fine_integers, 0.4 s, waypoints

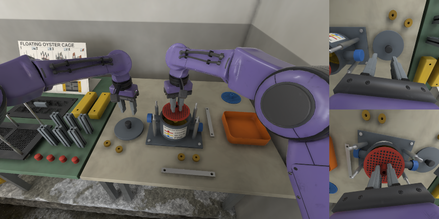R 586 -41 152, -1 1 -100, -28 96 1, 20. L 593 160 130, 0 0 -100, 25 97 0, 40. Base. Camera 133 2 556, 74 1 -68, 1 -100 0
58569,-4120,15249,4450,-31056,-95,1953,59323,16010,13032,3941,31124,-42,3994,0,0,0

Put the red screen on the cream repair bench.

51231,-14773,19147,4437,-31039,-104,0,58902,911,17276,3940,31146,-35,3994,-2,-1,-2
